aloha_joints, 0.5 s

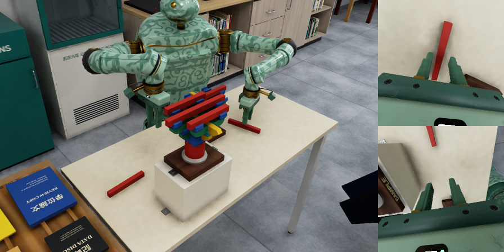R joints 128 40 -95 74 -124 130 57, 610 -286 1002, -1 -1 -100, -93 -36 1, 34. L joints 116 39 -99 107 -116 102 71, 520 160 849, 0 0 -100, 57 -82 0, 34. Torso joints 172. Base. Camera 1509 -569 1642, -74 34 -57, 40 92 3
[2.017, 0.676, -1.730, 1.869, -2.028, 1.778, 1.237, 0.31, 2.237, 0.699, -1.652, 1.290, -2.165, 2.273, 0.989, 0.31, 0.172, 0.000, 0.000, 0.000]

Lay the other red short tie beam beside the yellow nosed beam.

[2.017, 0.677, -1.732, 1.871, -2.030, 1.778, 1.235, 0.31, 2.126, 0.714, -1.706, 0.982, -2.160, 2.122, 0.722, 0.31, 0.172, 0.000, 0.000, 0.000]
